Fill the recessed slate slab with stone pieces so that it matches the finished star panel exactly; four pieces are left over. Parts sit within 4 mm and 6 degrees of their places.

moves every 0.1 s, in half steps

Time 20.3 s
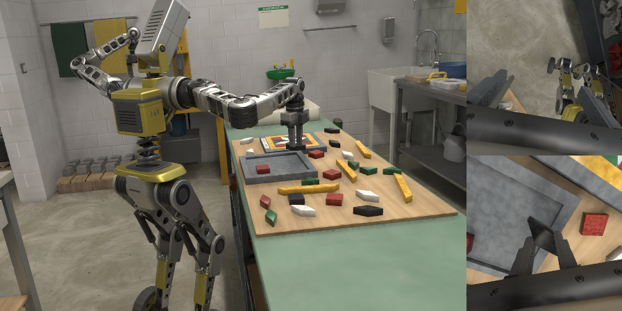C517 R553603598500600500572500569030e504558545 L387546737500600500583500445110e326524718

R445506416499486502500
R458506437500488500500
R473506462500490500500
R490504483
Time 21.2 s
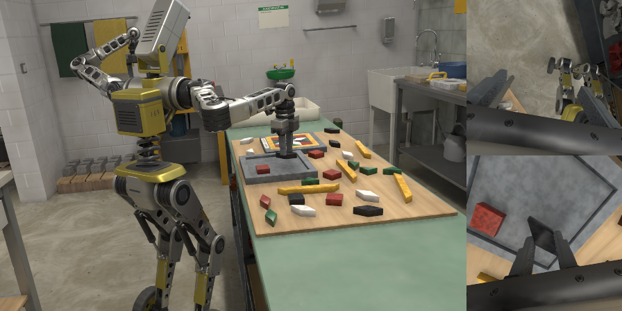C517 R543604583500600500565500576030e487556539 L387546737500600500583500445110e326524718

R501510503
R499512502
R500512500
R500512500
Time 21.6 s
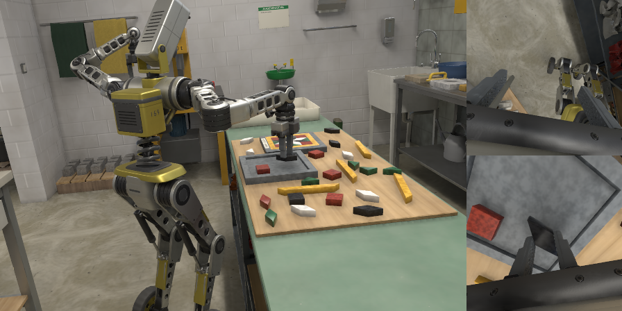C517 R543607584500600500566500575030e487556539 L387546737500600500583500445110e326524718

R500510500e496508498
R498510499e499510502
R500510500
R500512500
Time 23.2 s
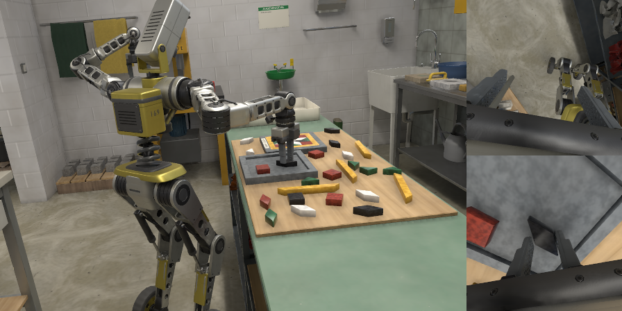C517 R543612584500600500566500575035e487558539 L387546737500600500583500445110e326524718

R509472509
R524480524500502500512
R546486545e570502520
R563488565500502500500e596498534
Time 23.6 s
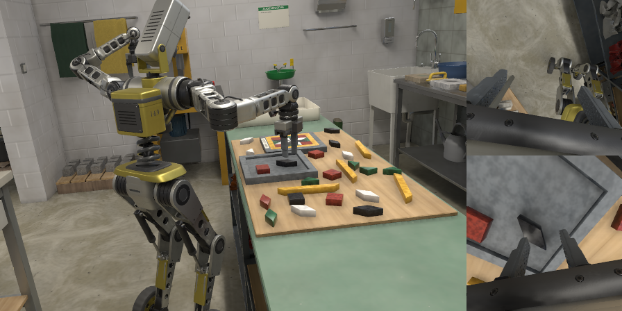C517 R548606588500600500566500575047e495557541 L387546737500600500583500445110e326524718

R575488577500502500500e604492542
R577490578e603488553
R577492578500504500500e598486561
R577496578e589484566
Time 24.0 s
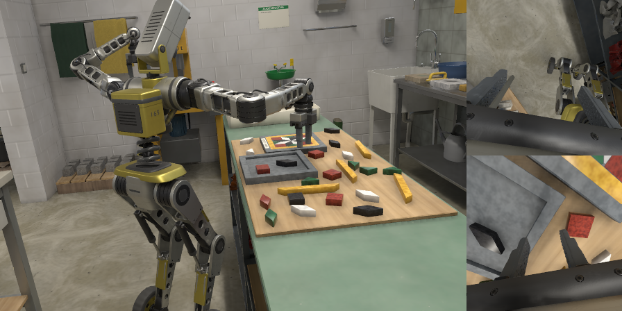C517 R564604605499600500568501574047e517554552 L387546737500600500583500445110e326524718

R578498581501502498500e580486571
R578502581501502498500
R579504579
R578508576501502498500
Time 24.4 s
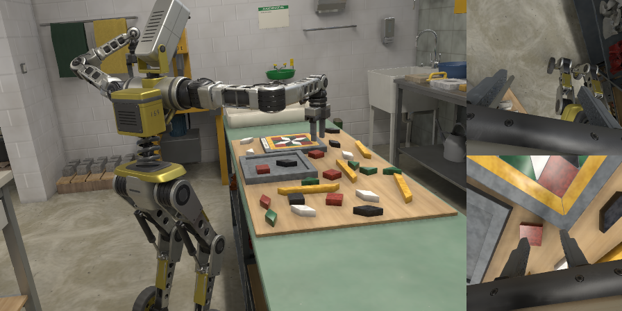C517 R581604622499600500569501572047e533551569 L387546737500600500583500445110e326524718

R578510576501504498500
R577514578
R566516567
R551514552499502497500
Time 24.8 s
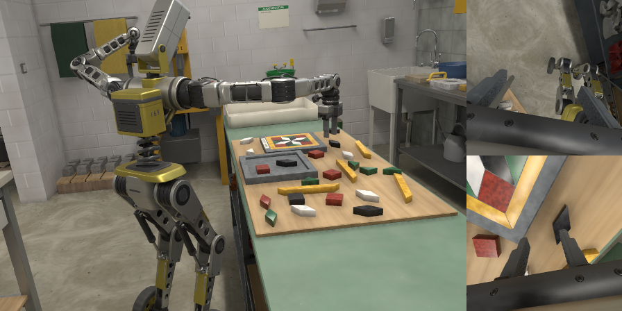C517 R596607639499600500570501571047e543549590 L387546737500600500583500445110e326524718

R532510527
R513504510
hold
hold
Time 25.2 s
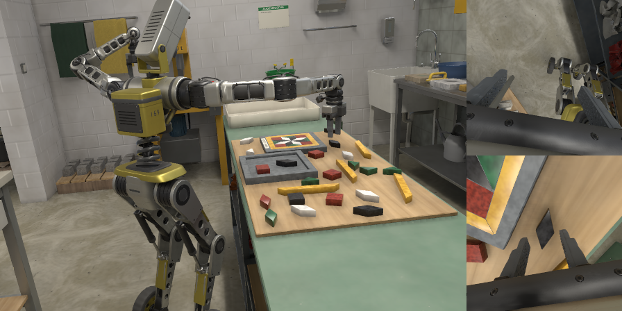C517 R600608642500600499571501570047e545549596 L387546737500600500583500445110e326524718

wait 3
R501500498
hold
hold
R500504500
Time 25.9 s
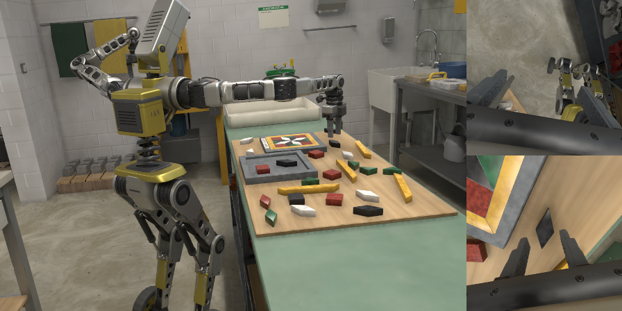C517 R600608642500600499571500570047e545549596 L387546737500600500583500445110e326524718

R500518500
R502530501502498501500
R502532501
R499528502
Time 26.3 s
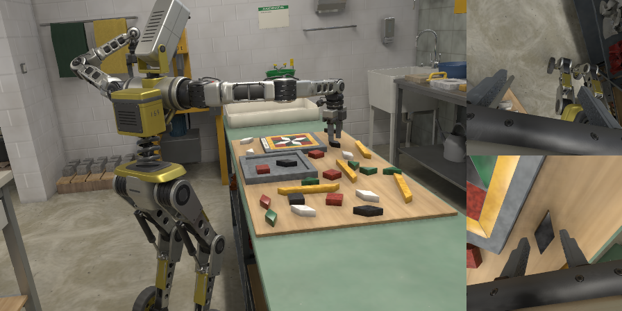C517 R600613642500600500570500571047e545550597 L387546737500600500583500445110e326524718

R500516500
R500508500
hold
hold
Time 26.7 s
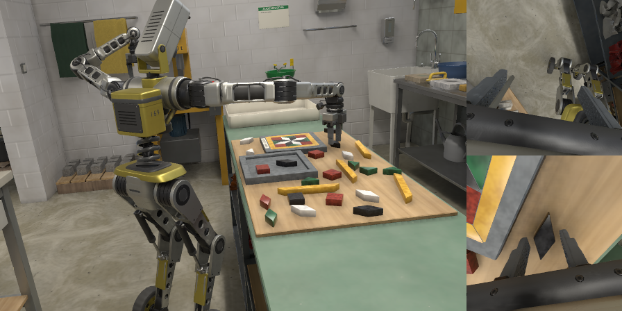C517 R600616642500600500570500571047e545551597 L387546737500600500583500445110e326524718

R500498500500500500473
hold
hold
hold
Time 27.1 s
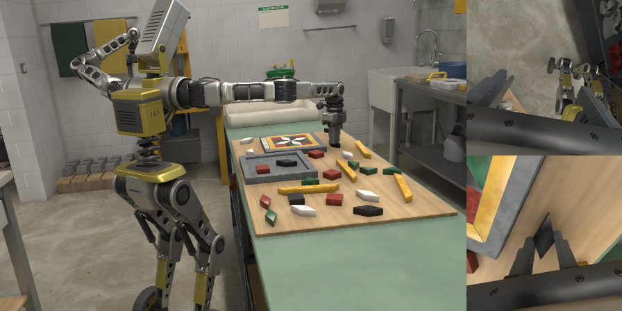C517 R600615642500600500570500571030e545551597 L387546737500600500583500445110e326524718

hold
R500488500
R500476500
R500460500
R496452498
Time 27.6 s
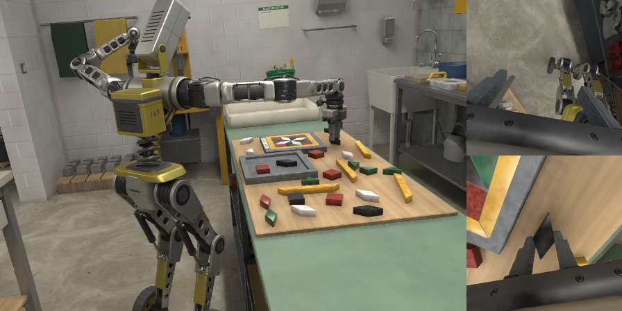C517 R600611642500600500570500571030e545550596 L387546737500600500583500445110e326524718

R483462488500508500500
R465478476498516499500
R443486457500522500500
R422486445499524502500
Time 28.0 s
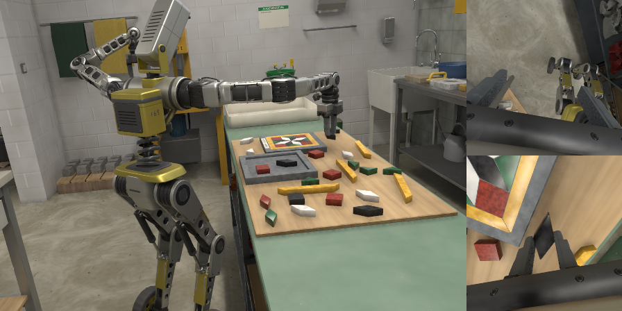C517 R593605637501600500577500564030e542549586 L387546737500600500583500445110e326524718

R413486439499526502500
R411488438501526503500
R411492438501526503500e443514417
R412496437499526502500e437520421
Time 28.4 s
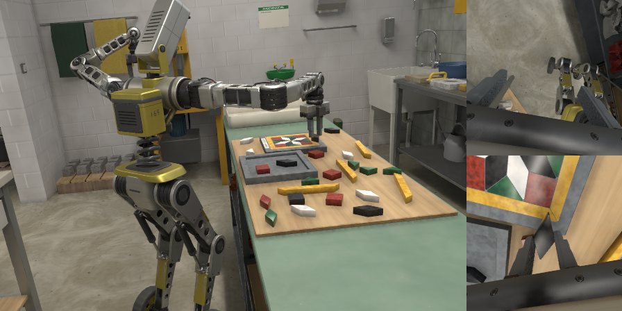C517 R575602624500600500588500548030e531551566 L387546737500600500583500445110e326524718

R413498439499526502500e435520429
R411498438499526502500e427522432
R411500438499526502500
R411504438501526503500
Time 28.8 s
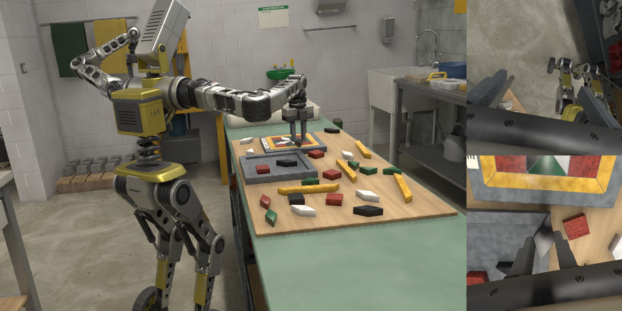C517 R557602611501600500595499530030e516555552 L387546737500600500583500445110e326524718

R412506437499526502500
R415508440499524502500e403514452
R432508452499522502500e417506465
R452508465499520502500e438488477
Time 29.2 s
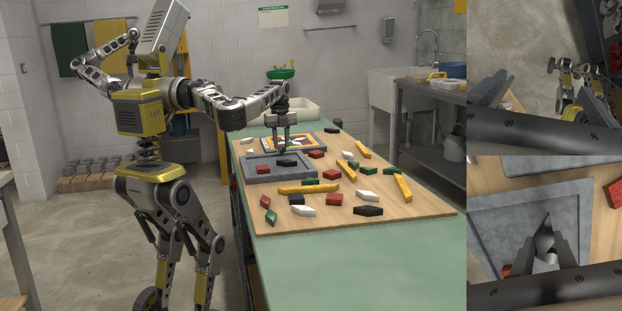C517 R541603600500600500599500515030e497558541 L387546737500600500583500445110e326524718

R475504482500512500500e466482489
Re488492497
hold
hold
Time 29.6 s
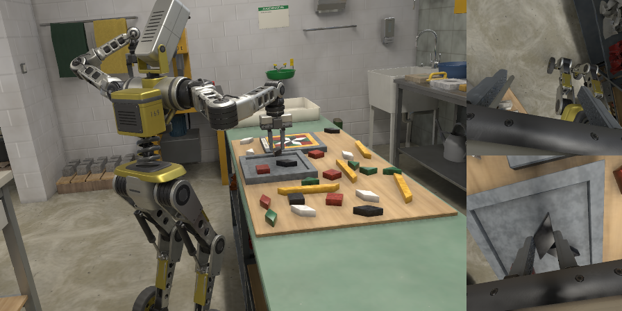C517 R536604597500600500600500508030e492556540 L387546737500600500583500445110e326524718

R500500500
R500504500
R502510501
R502512501
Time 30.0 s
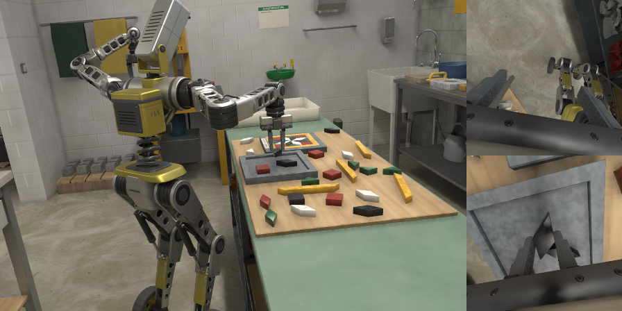C517 R536605597500600500600500508030e492556540 L387546737500600500583500445110e326524718

R502512501
R500510500
R500510500
R500510500
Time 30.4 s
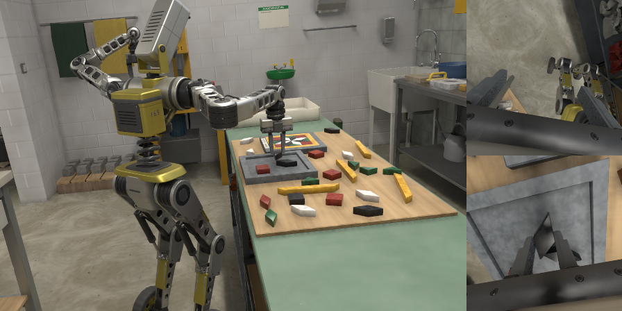C517 R537608597500600500600500508030e492555540 L387546737500600500583500445110e326524718

R500512500
R500512500
R500512500
R500510500
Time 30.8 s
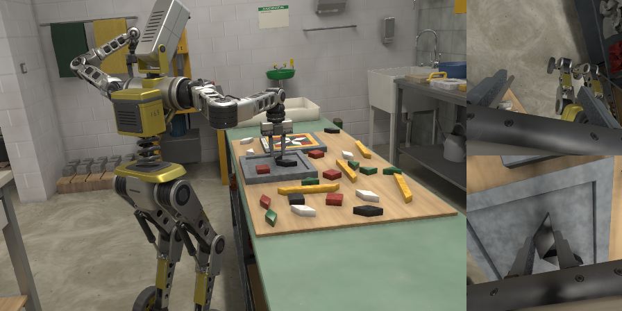C517 R537610597500600500600500508030e492555540 L387546737500600500583500445110e326524718

R500510500
R498508499
hold
R500500500
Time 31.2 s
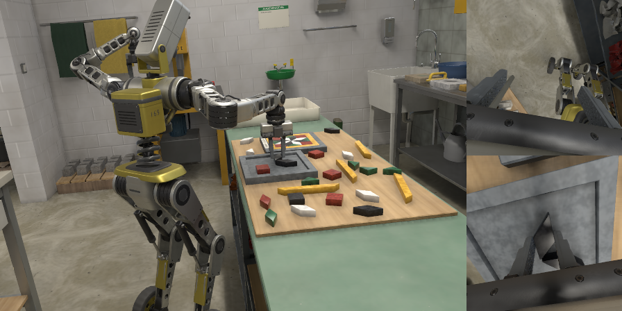C517 R537612597500600500600500508030e492555540 L387546737500600500583500445110e326524718

hold
hold
R500502500500500500510
R500502500500500500505
hold
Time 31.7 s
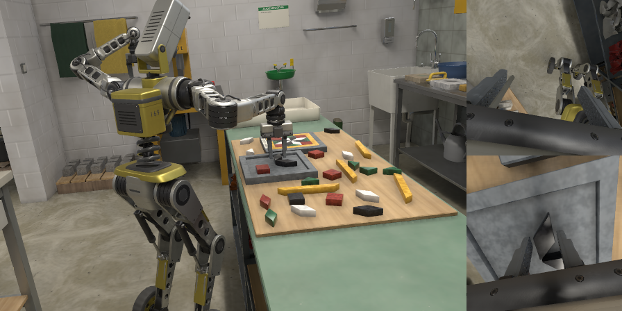C517 R537612597500600500600500508035e492555540 L387546737500600500583500445110e326524718

hold
R500490500
R500476500
R510468502e513504506
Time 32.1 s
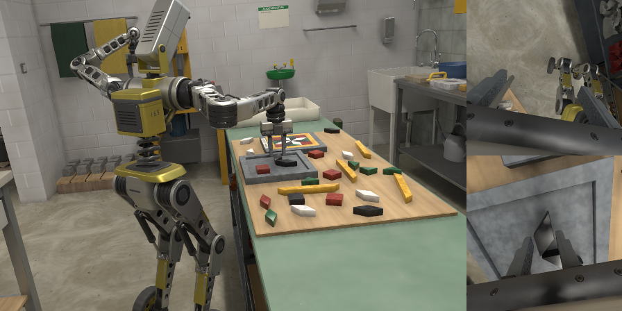C517 R537609597500600500600500508035e492555540 L387546737500600500583500445110e326524718

R527470508500502500500
R555472514501504498500
R581468519501504498500
R595466523501504498500
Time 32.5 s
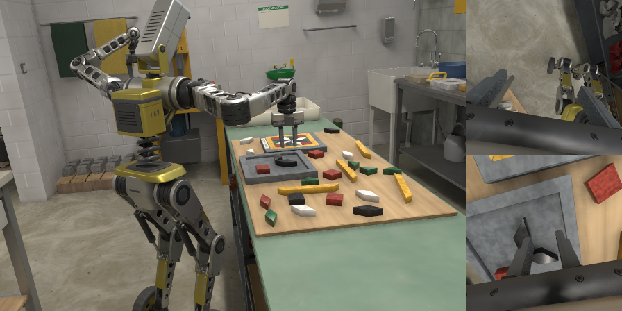C517 R550602600501600501600499505035e502554543 L387546737500600500583500445110e326524718

R599470524499506497500e582494543
R599476523499506497500
R601480523500504496500
R599484523500504496500
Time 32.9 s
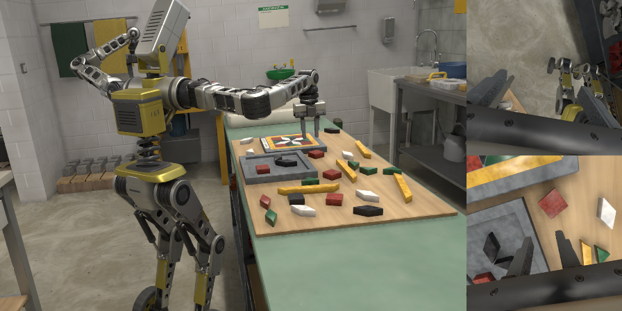C517 R569597604502600500600498502035e518552553 L387546737500600500583500445110e326524718

R599488524500504496500
R601494523500504496500
R601498523500504496500
R601502523500506496500
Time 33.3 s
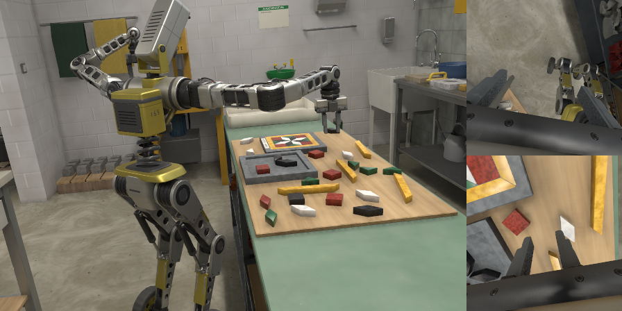C517 R592595611504600501600496498035e531550566 L387546737500600500583500445110e326524718

R601504523500506496500
R596510521500504496500
R590514518500504496500
R584516518500504496500
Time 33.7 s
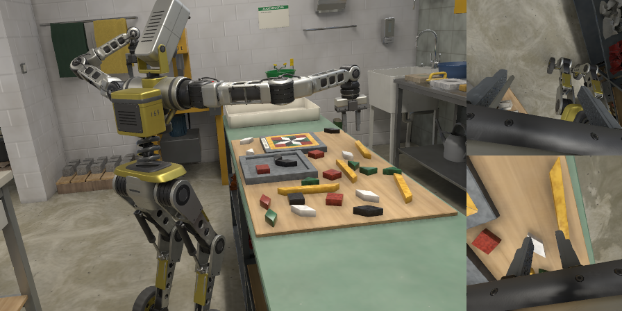C517 R612598615505600501600495494035e541549585 L387546737500600500583500445110e326524718

R570516516500504496500
R551516509
R528510501498502495500
hold
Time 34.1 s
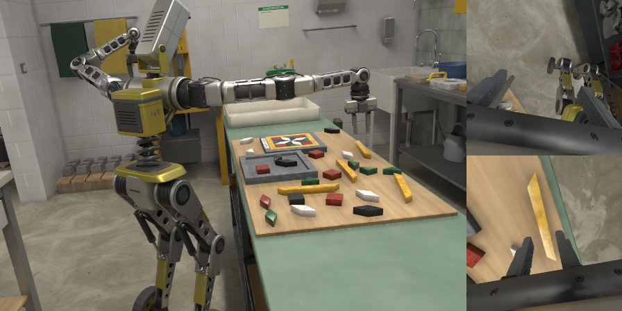C517 R621600618508600501599492493035e546549602 L387546737500600500583500445110e326524718

hold
R501500498500500500500
hold
hold
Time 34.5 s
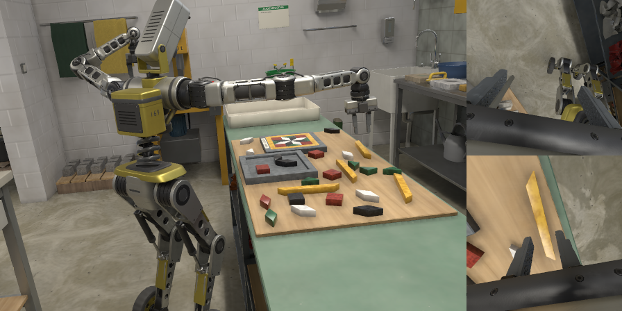C517 R621600617508600500599492493035e546549602 L387546737500600500583500445110e326524718

R502536501
R502570501
R502576501500498500500
R500558500
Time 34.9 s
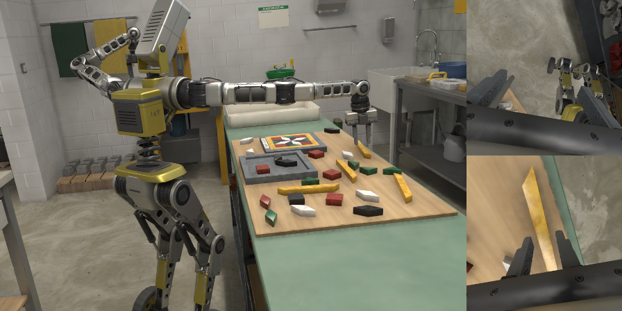C517 R621611617508600500599492493035e546553603 L387546737500600500583500445110e326524718

R500534500
R500514500
hold
hold
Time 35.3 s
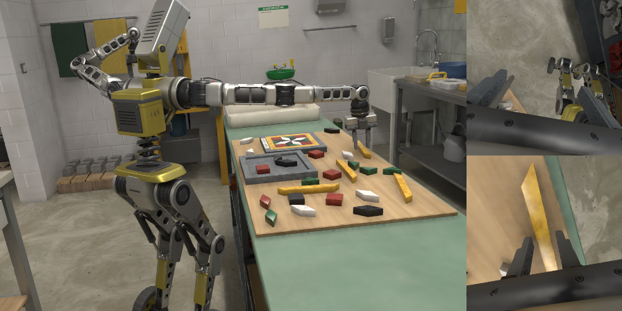C517 R621616618508600501599492493035e546555604 L387546737500600500583500445110e326524718

hold
R500498500500500500477
hold
hold
hold
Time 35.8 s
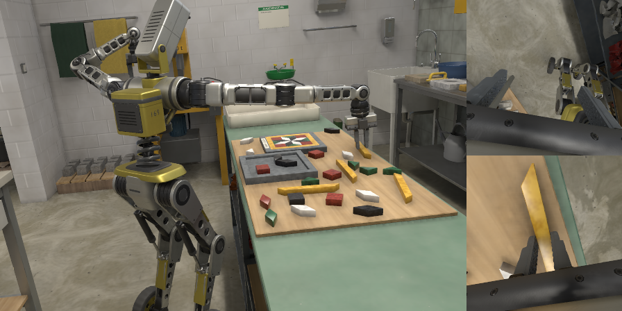C517 R621616617508600501599492493021e546555604 L387546737500600500583500445110e326524718

R500494500
R500482500
R500466500
R500452500
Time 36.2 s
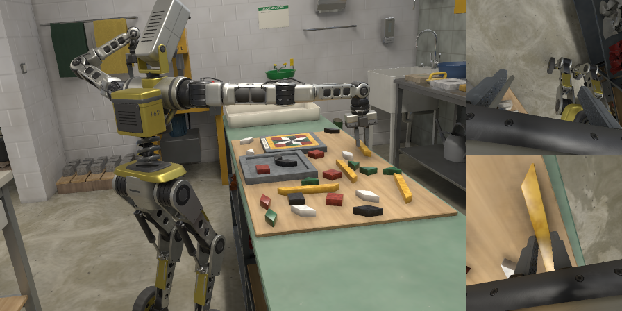C517 R621613617508600501599492493021e546554603 L387546737500600500583500445110e326524718

R491452496
R474464489500498500500
R455476478500496500500
R436478471500496500500
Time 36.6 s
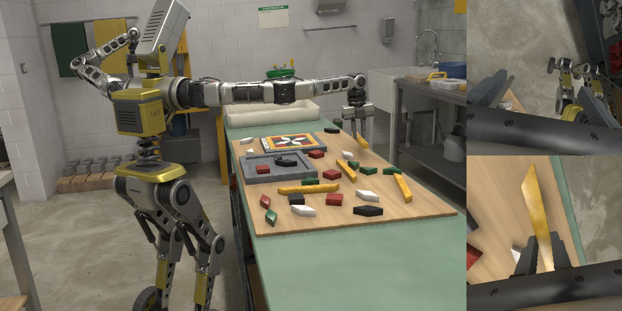C517 R616605615508600500600492495021e543551590 L387546737500600500583500445110e326524718

R423478468500496500500
R413478465502496501500
R410482462501494503500
R410484462e442506419 Le500500500
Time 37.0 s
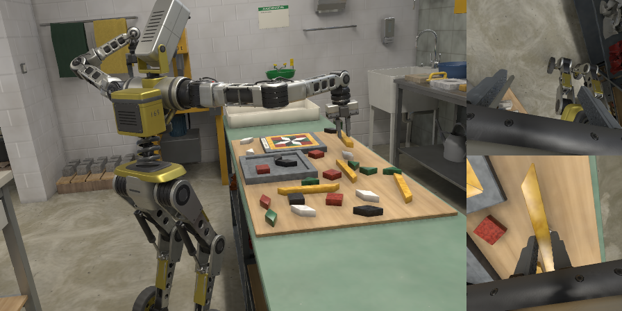C517 R599600607509600501600491498021e533549568 L387546737500600500583500445110e326524718

R410488462499496502500
R410492462502494501500
R411494460501494503500
R410496462501494503500
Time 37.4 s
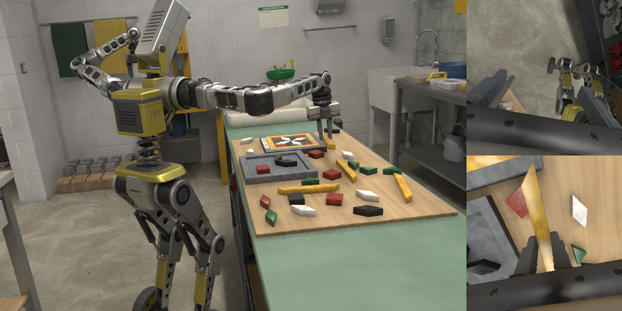C517 R580599599509600501600491502021e519551553 L387546737500600500583500445110e326524718

R412500463499494502500e424508449
R411504460e420512453
R418508463500496500500
R434510471500494500500
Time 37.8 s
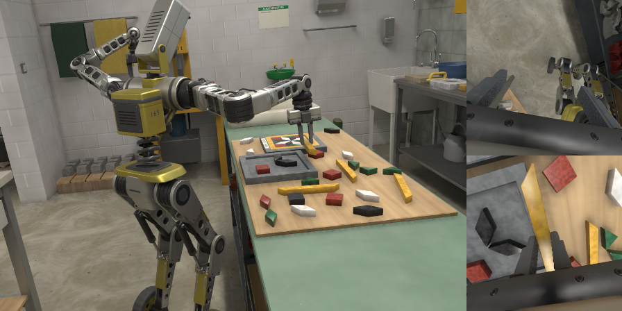C517 R561599591509600501599491505021e502552543 L387546737500600500583500445110e326524718

R455508482
R480504491
R495502498
hold
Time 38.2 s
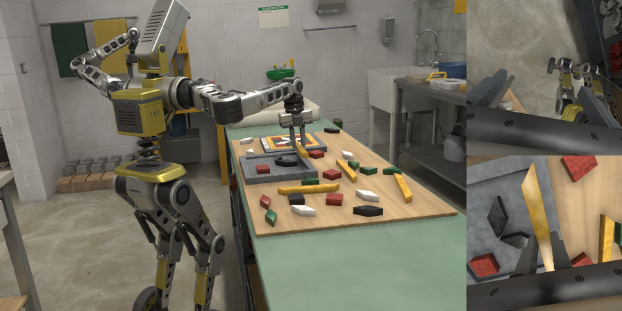C517 R555601588508600501599492507021e496552541 L387546737500600500583500445110e326524718

hold
hold
R500504500
R500508500
R500510500
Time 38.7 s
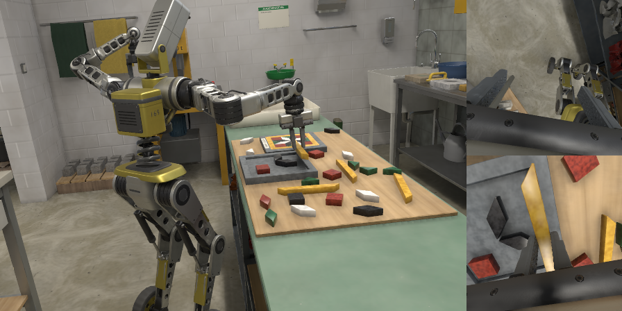C517 R555602588508600501599492507021e496552541 L387546737500600500583500445110e326524718

R500510500500498500500
R500510500
R500510500
R499510502
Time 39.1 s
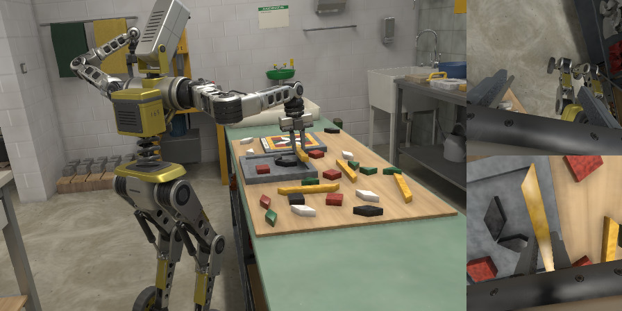C517 R555604588508600501599492508021e496552541 L387546737500600500583500445110e326524718

R497510501e498506499
R498510499e501508503
R500508500
R500508500
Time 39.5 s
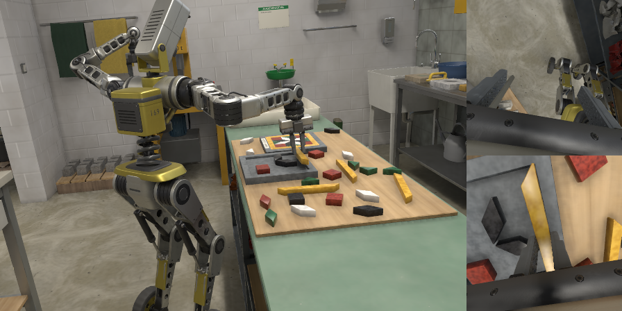C517 R555607589508600501599492508021e496553541 L387546737500600500583500445110e326524718

R500510500
R500508500
R500508500
R500508500
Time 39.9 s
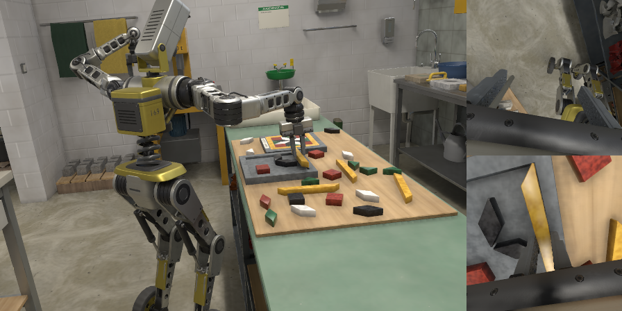C517 R555609589508600501599492508021e496553541 L387546737500600500583500445110e326524718

R500506500
R502504501
hold
R502498501
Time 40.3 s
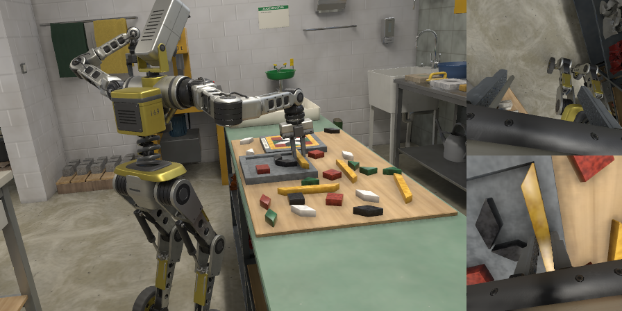C517 R555610589508600501599492508021e496553541 L387546737500600500583500445110e326524718

hold
hold
R500498500500500500510
R500500500500500500504
hold
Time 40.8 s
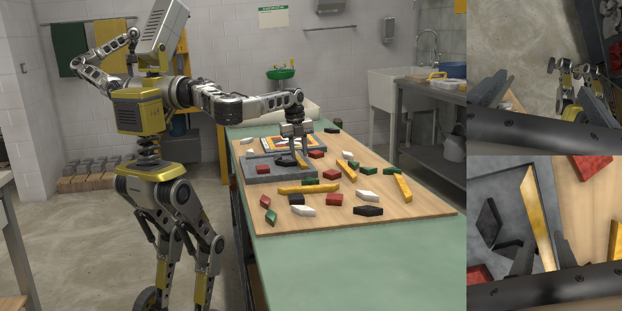C517 R556610589508600501599492508031e496553541 L387546737500600500583500445110e326524718

hold
hold
R500492500
R500482500
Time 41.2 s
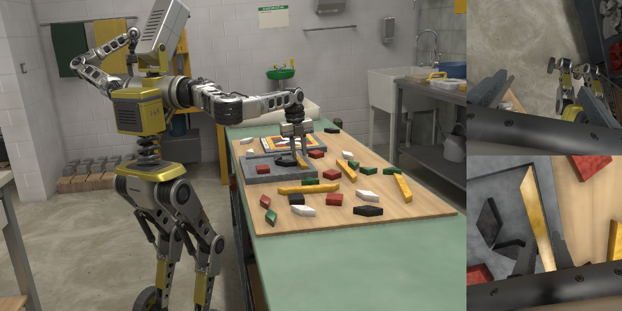C517 R556609589508600501599492508025e496553541 L387546737500600500583500445110e326524718

R498470499499500506500
R496462498498500514500e523498508
R497468501498500514500e525496509
Re515500507
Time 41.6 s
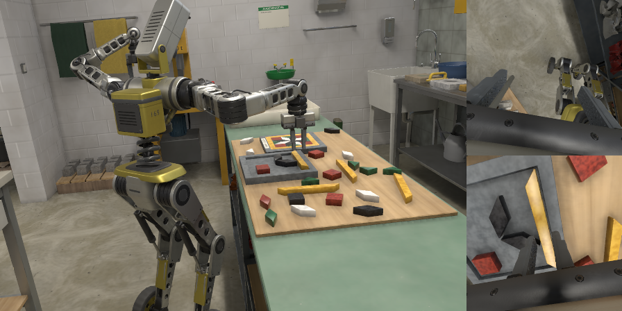C517 R555602589500600500600500508025e499552542 L387546737500600500583500445110e326524718

R498496499
hold
hold
hold
B500500501
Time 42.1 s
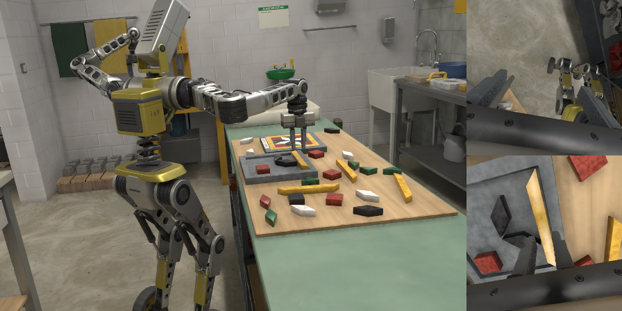C517 R555602589500600500600500508025e500553542 L387546737500600500583500445110e326524718

B499500507
B499500517
B499500530
R501500503 B499500542
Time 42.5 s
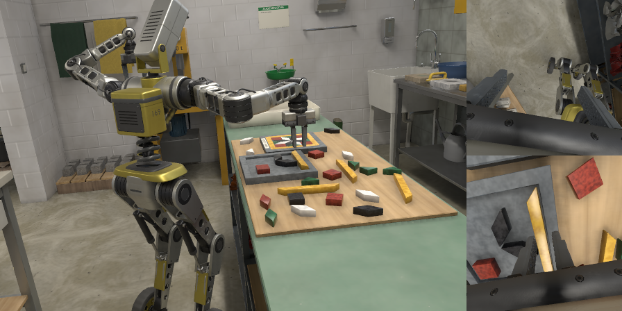C517 R557602597500600500599500514025e504553546 L380546734500600500587500450110e321524713

B498500552
B497500561
R500500500 B497500568
B497500574
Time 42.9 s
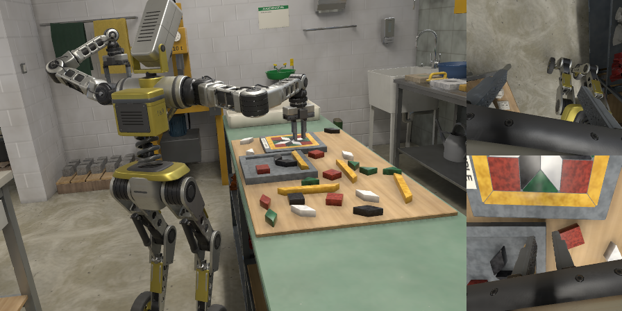C517 R561602623500600500595500532025e517552561 L361546725500600500594500467110e308524694

B497500577
B497499579
R500500500 B497499579
B497500576
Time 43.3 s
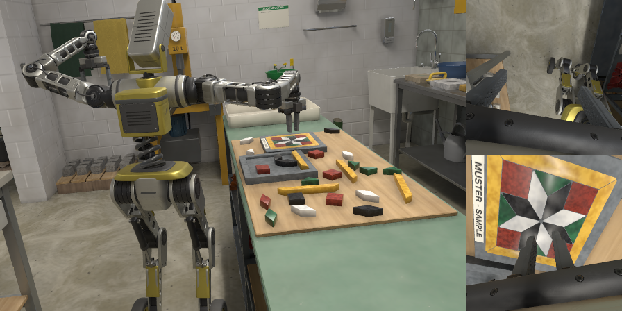C517 R558602655500600500584500554025e530552585 L341546707500600500599500490110e296524666

B497500572
B497500565
B497500558
B498500548
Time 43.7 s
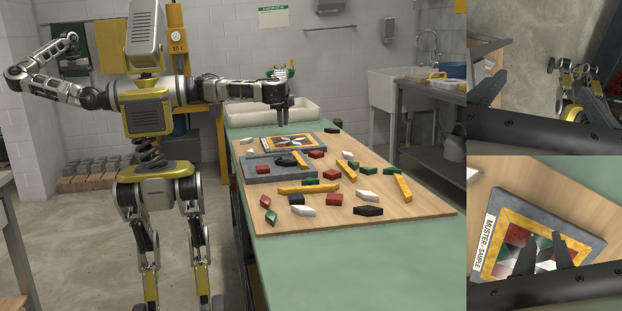C517 R551602679500600500573500568025e537552607 L327546690500600500600500509110e291524640

B499500538
R501500498 B499500526
B499500514
R502500496 B504500500
